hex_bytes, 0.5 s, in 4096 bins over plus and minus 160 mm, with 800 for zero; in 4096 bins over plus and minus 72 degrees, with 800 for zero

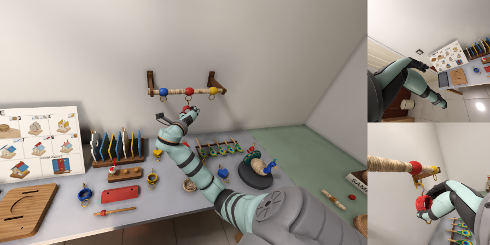R 41 330 547, -8 28 96, 89 -41 19, 36, tips 12 13 105, 18 63 106, 4 62 106. L -376 -34 34, 0 100 0, 66 0 -75, 81, tips 13 10 103, 18 -89 104, 3 -89 105. Base. Head -41 31. Camera 601, 4 58 81, 100 -7 0

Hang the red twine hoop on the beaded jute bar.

7E87F080F8008008007B08007B38038008328027FF842808800800800800800800000800800800800800800800800800800800800800800
